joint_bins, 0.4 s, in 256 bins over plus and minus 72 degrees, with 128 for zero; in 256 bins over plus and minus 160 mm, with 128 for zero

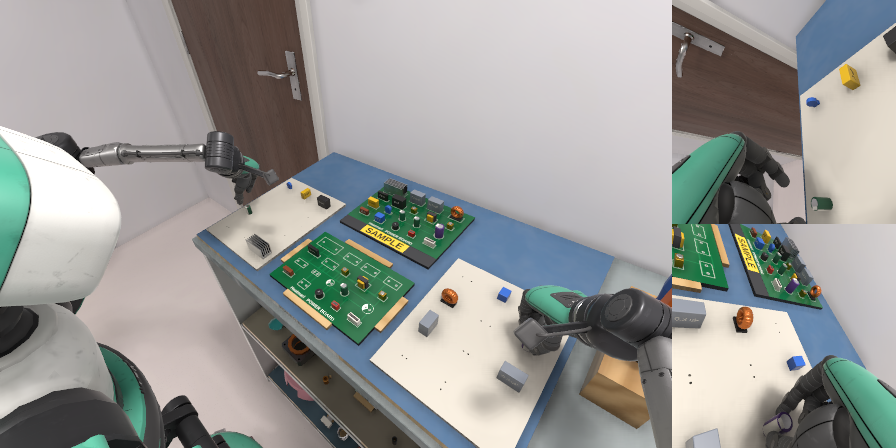R joints 124 70 -113 88 118 -52 -37, 602 -338 45, 0 0 -100, 71 71 0, 5, tips 15 33 124, 16 62 125, 6 44 70, -10 40 62, -21 40 56. L joints 117 65 -98 119 51 -101 70, 531 335 84, -15 36 -92, -88 -47 -4, 19, tips 15 -23 124, 15 -71 126, 6 -44 74, -10 -40 66, -21 -39 59. Torso joints 126. Base. Camera 219 -349 551, 51 57 -64, 69 -72 -10

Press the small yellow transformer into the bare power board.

128 128 128 128 128 128 128 0 128 128 128 128 128 128 128 128 125 128 129 125 127 129 125 124 121 133 114 142 113 179 51 128 128 128 128 128 128 128 128 128 128 128 128 128 128 128 128 128 128 128
